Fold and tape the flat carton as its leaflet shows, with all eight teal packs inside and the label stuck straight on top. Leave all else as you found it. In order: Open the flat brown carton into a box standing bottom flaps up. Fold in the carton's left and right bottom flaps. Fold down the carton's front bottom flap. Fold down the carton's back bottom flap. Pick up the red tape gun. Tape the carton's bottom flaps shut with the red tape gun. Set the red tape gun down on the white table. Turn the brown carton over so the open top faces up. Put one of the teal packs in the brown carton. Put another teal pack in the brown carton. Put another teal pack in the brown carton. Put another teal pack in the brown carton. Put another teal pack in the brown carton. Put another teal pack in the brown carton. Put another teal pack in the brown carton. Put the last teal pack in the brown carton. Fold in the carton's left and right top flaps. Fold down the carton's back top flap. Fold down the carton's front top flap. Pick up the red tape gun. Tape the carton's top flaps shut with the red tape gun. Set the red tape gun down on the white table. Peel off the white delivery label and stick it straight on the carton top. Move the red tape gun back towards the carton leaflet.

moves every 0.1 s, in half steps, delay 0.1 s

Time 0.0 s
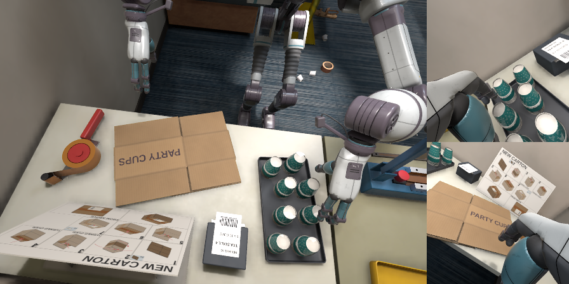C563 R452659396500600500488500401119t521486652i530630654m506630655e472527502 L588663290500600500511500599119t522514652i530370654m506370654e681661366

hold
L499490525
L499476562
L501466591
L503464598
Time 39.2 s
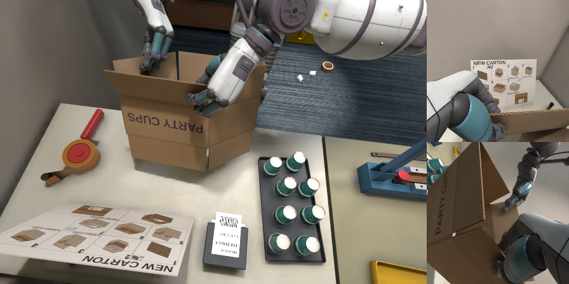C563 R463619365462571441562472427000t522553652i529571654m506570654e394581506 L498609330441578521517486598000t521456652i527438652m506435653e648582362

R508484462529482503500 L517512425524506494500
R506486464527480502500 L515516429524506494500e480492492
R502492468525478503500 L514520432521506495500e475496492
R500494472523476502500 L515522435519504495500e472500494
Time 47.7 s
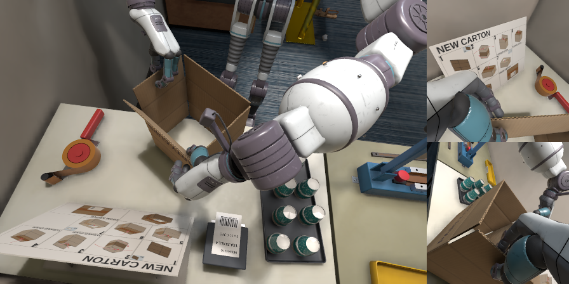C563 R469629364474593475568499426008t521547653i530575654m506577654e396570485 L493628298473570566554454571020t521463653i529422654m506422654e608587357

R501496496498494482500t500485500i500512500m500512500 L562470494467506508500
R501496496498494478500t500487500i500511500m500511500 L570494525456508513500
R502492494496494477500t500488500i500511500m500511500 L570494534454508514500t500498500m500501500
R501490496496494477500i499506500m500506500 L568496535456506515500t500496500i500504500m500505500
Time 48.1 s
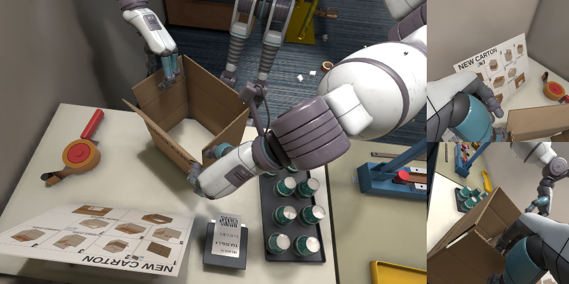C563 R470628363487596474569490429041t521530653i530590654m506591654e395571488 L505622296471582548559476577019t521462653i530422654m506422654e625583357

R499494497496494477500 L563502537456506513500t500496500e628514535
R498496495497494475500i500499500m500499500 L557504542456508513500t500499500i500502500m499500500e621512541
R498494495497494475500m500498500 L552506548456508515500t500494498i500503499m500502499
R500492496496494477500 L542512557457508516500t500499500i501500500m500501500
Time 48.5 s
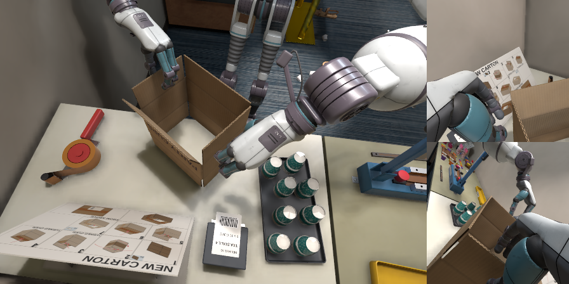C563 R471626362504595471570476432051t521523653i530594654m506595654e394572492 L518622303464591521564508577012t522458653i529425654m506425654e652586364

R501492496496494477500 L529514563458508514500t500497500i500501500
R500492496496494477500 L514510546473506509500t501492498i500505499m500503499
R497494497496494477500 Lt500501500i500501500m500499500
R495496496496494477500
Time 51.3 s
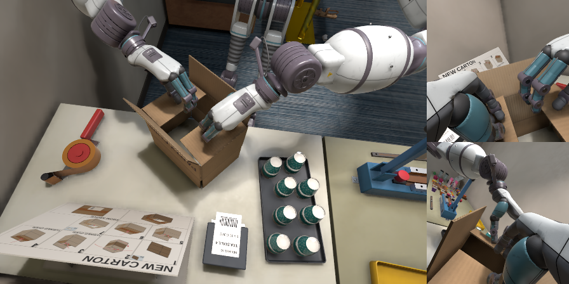C563 R486636348533589469565455439041t523532652i530593654m506594654e400586478 L508636328464592514568515572005t521453651i530426655m506427654e655598369

R499494502t499481502 L497494497504500501500t507516504m500500501
R500496504t497481502 L492494499t504515503
R502500507t497483501 L493498502t501510502m500499500
Rt497487501 Lt499505502
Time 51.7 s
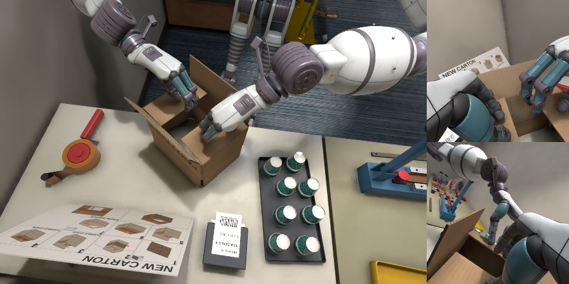C563 R487634348534589468564454439052t523521654i530593654m506594654e399586479 L507635327465592516568513572018t527465655i530426655m506427655e656596368

Lt498501501
Rt498494500 Lt497498500
Rt499496500 Lt496497499
Rt499498499 Lt495496499
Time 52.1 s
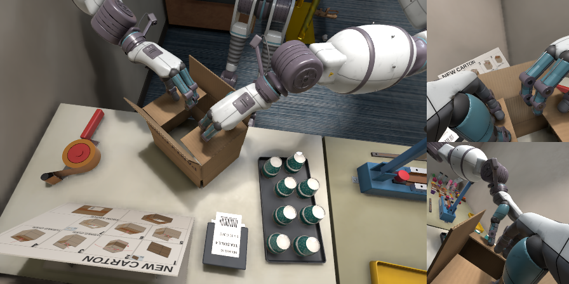C563 R487633348534588468564453439057t520516654i530593654m506594654e399586479 L507634327464592516568514572018t526465656i530426655m506426654e656596368

Rt500499499 Lt495495499
Rt501500500 Lt496495498
Rt501501500 Lt497496498
Rt502502500 Lt499497499
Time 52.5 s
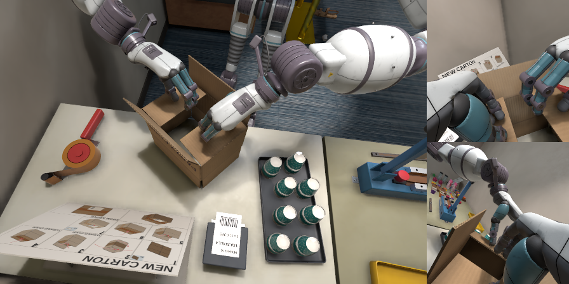C563 R486634349534589468564454439056t520517653i530593654m506594654e399586479 L507635327464592516568514572012t520459654i530426655m506426654e656596368

R502508501t502503500 L499502497t501499500
R506508502t502504500 L497504497
R507506503 L494504493t502499500
R509506504t502503500 L494506493
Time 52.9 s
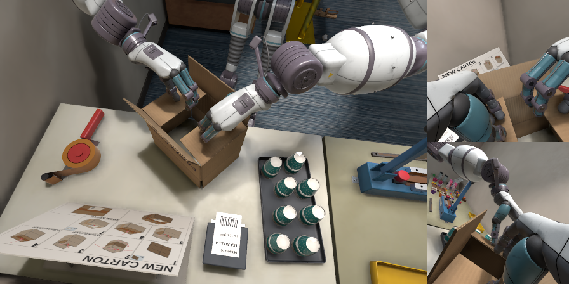C563 R487634349534589468564454439053t521520653i530593654m506594654e399586479 L507634327464592516568514572011t521458653i530426655m506426654e655596368

Rt502502500 L495506496
R504506501t502502500
hold
hold
L512482492491504505500
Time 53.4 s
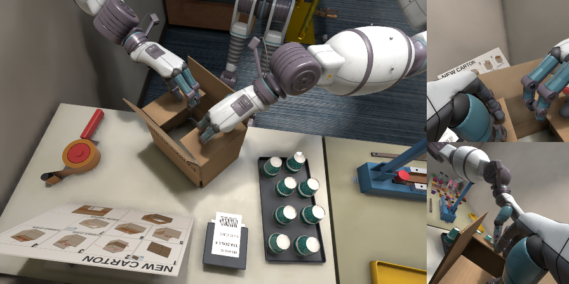C563 R488634349534588468564453439050t522523653i530593654m506594654e399586479 L506634326464592516568514572010t521457653i530426655m506426654e654596368

L533460483484506507500
L572460481491504501500
L605484490503502493500e578462526
Rt500499500 L617516498507500492500t499501500e587472536
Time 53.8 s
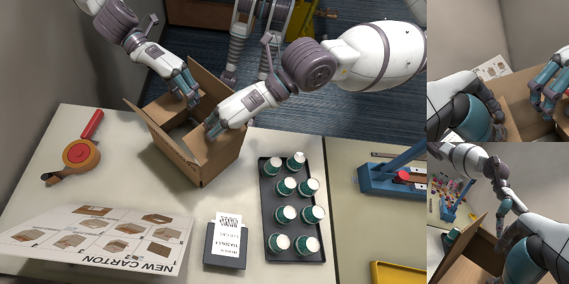C563 R488634349534588468564453439049t522524653i530593654m506594654e399586479 L513628323463592511569520569010t522457653i530426655m506426655e661593370

L609542508507500494500e583488545
Rt500498500 L587572513e568508546
Rt500498501 L561582513e547516538
L530584512e524522522
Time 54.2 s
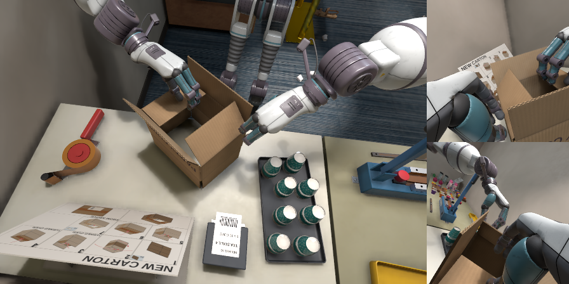C563 R488634349534588468564453439050t522523653i530593654m506594654e399586479 L535635325467593514570515570011t521457653i530426655m506426655e678590378

Rt500498501 L506564507
L497536501
hold
Rt500497500 L500502500
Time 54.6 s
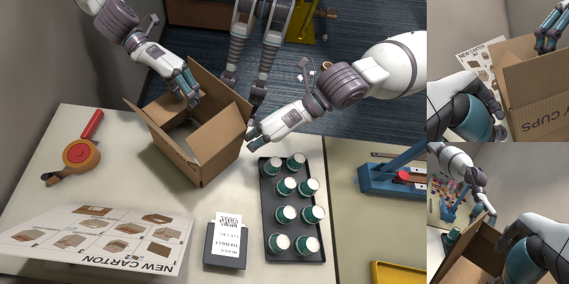C563 R488634349534588468564453439049t522524654i530593654m506594654e399586479 L539649326467593515570514570011t521458653i530426655m506426655e681594381

hold
hold
Rt500497500 L497502503
L493502506502500501500
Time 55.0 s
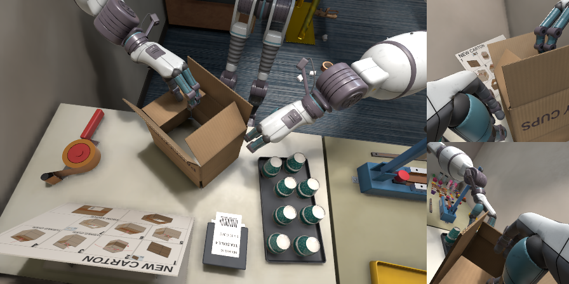C563 R488634349534588468564453439049t521524654i530593654m506594654e399586479 L539649326467593515570514570011t521458653i530426655m506426655e681594382

Rt500496500 L492500510
L492500510
L492500510
L492502510
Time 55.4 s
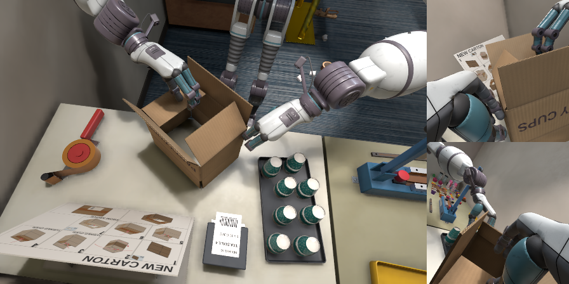C563 R488634349534588468564453439050t521523653i530593654m506594654e399586479 L537649328467593515570514570011t521458653i530427655m506426655e680595381

hold
hold
Rt500499500 Li500499500
Rt499500500
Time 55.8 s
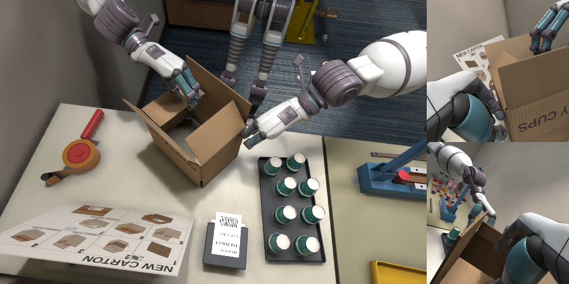C563 R488634349534589468564453439052t522521653i530593654m506594654e399586479 L537649329467593515570514570010t521458653i530427655m506426655e680595381

hold
Rt499501500 L495502502i501499500
R501506503 L491502505
R503506503 L489500506
R503506503t500501500 L490500505
Rt500501500
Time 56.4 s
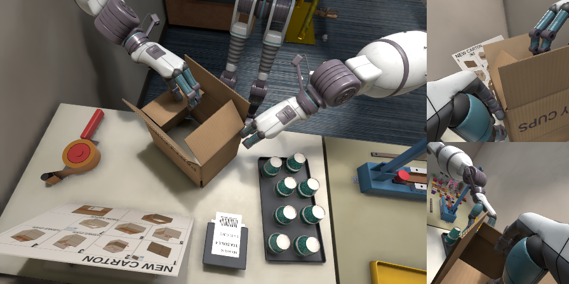C563 R488634349534589468564453439051t521521653i530593654m506594654e399586479 L536649330467593515570514570010t521458653i530428654m506426655e679596381

Rt500501500
Li500498501
Rt501501500 L497502503
R498504499
R489506489500502500500
